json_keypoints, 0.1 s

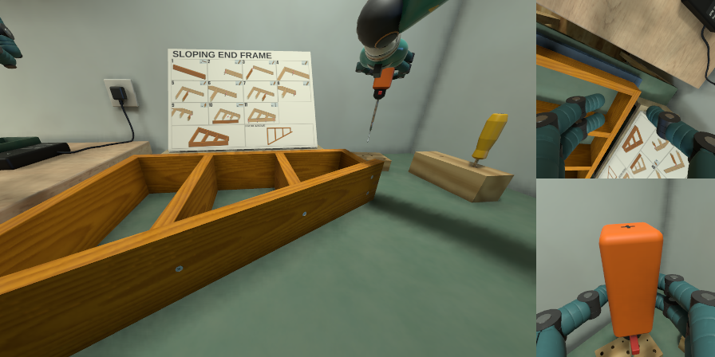R 763 -312 292, 81 -54 -22, -56 -83 0, 35, tips 0 -22 143, 12 29 148, -12 30 148. L 484 352 289, 34 1 -94, 82 49 31, 44, tips 0 31 145, 12 -30 147, -12 -30 147. Base. Head 0 25. Camera 202 -1 235, 91 0 -42, 0 -100 0
{"right": {"points": [666.0, -247.2, 318.6, 778.4, -289.7, 292.1, 747.8, -335.3, 292.1], "thumb": [0.0, -22.3, 142.9], "index": [11.5, 29.5, 147.5], "middle": [-11.5, 29.8, 147.7]}, "left": {"points": [442.9, 350.7, 402.1, 510.2, 367.6, 299.2, 458.3, 336.3, 279.8], "thumb": [0.0, 30.8, 145.3], "index": [11.5, -29.9, 146.6], "middle": [-11.5, -30.0, 146.7]}, "base": [0.0, 0.0, 0.000], "head": [0.000, 0.435]}

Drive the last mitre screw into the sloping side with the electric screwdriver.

{"right": {"points": [662.5, -246.1, 321.6, 770.7, -294.9, 295.5, 748.5, -328.0, 295.4], "thumb": [0.0, 10.7, 124.6], "index": [11.5, -0.3, 137.2], "middle": [-11.5, -1.0, 137.3]}, "left": {"points": [439.4, 352.0, 402.9, 506.8, 368.8, 300.1, 455.2, 337.7, 280.7], "thumb": [0.0, 30.9, 145.3], "index": [11.5, -30.0, 146.5], "middle": [-11.5, -29.6, 146.6]}, "base": [-21.7, 8.4, -0.017]}
